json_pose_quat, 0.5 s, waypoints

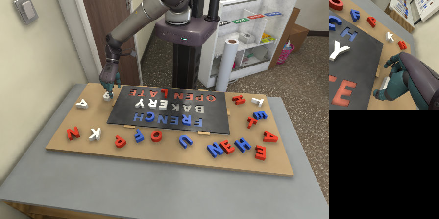R 524 -98 73, 0 0 -100, 97 23 0, 43, tips 15 7 125, 15 87 126, 7 43 74, -10 41 66, -21 39 59. Base. Camera 1029 491 682, -60 -36 -71, -50 86 -2
{"arm": {"position": [0.524, -0.098, 0.073], "rotation": [0.002, -0.621, -0.784, 0.001], "gripper": 0.043, "thumb": [0.015, 0.007, 0.125], "index": [0.015, 0.087, 0.126], "middle": [0.007, 0.043, 0.074], "ring": [-0.010, 0.041, 0.066], "little": [-0.021, 0.039, 0.059]}, "base": [0.000, 0.000, 0.000]}

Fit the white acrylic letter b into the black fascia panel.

{"arm": {"position": [0.538, -0.147, 0.063], "rotation": [-0.001, -0.651, -0.759, 0.000], "thumb": [0.015, 0.007, 0.124]}, "base": [0.000, 0.001, 0.000]}
